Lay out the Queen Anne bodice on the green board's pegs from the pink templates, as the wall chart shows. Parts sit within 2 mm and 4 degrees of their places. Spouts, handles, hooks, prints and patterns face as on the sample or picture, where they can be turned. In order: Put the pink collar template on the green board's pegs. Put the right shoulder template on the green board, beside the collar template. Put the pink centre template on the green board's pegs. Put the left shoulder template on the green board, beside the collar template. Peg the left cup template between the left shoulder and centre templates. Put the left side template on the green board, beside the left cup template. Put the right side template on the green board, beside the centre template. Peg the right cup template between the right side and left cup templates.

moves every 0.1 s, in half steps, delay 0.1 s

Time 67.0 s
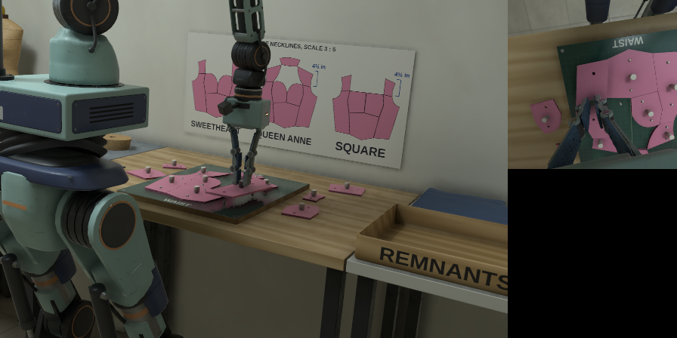C513 R497588599500600500407500536012e474435579

hold
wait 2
R501504498
R501508498
R501512498
R501516498
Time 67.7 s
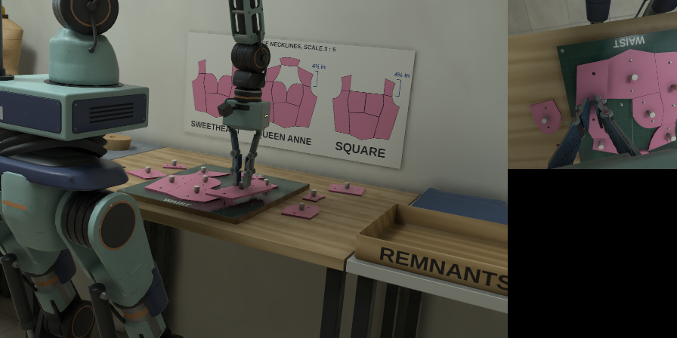C513 R497589598500600500407500536012e475436580

R500516500
R500512500
R498510499
R500510500
R500508500
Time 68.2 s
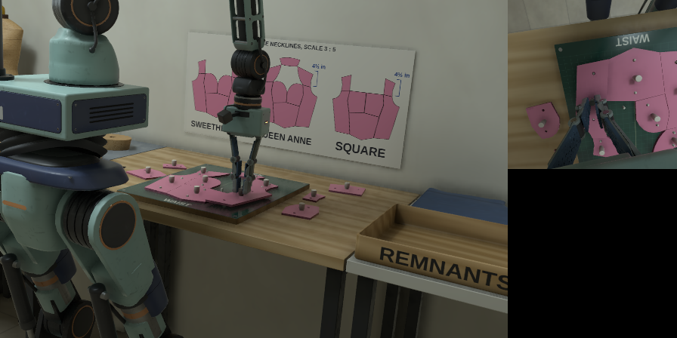C513 R497593598500600500407500536012e477439582

hold
hold
R499502502500500500517
hold
hold
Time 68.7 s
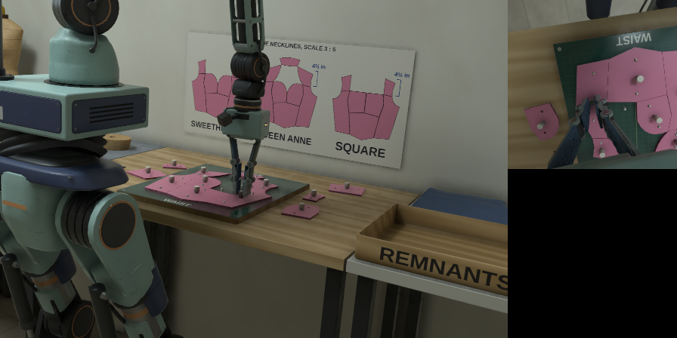C513 R497594598500600500407500536016e477439582

hold
R501498498
R500488500
R500476500
R508470497
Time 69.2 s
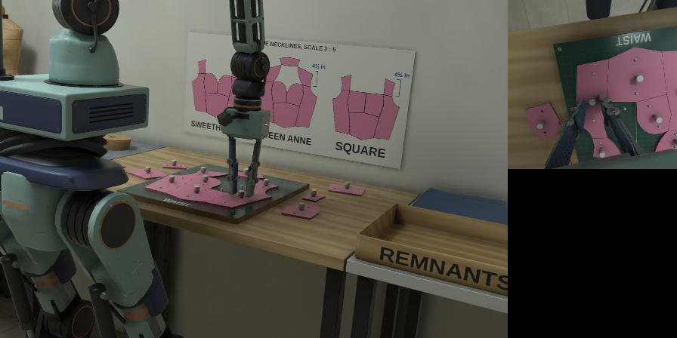C513 R497592598500600500407500536030e476437581

R522472495
R557482492500498500500
R591494486500496500500
R616502480499496502500
R622504481500496500500
